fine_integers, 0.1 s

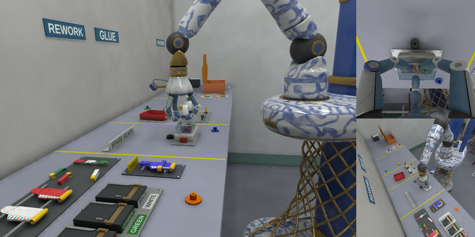R 499 -88 69, 1 -1 -100, -86 -51 0, 33, tips 0 -25 132, 22 12 133, -21 13 132. Base. Camera 746 699 282, -28 -93 -25, -95 30 -4
49857,-8841,6890,27277,-15538,164,3342,0,-2455,13230,2162,1234,13275,-2124,1257,13220,0,0,0

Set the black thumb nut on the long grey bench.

49863,-8839,6865,23885,-20340,153,3320,0,-2422,13201,2077,1249,13203,-2145,1276,13233,-5,-3,0
